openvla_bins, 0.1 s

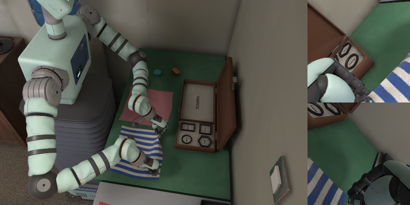R -5 289 1047, 3 67 74, 98 12 -14, 0, tips 12 35 104, 19 42 105, 3 41 105. L 33 142 1178, 3 67 75, -98 -12 14, 0, tips 14 -26 104, 17 -38 104, 3 -36 104. Base. Camera 1025, -2 -67 -75

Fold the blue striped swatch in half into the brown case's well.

129 130 130 128 128 128 0 128 128 128 128 128 128 128 128 128 128 132 132 128 128 128 0 128 128 128 128 128 128 128 128 128 128 128 128
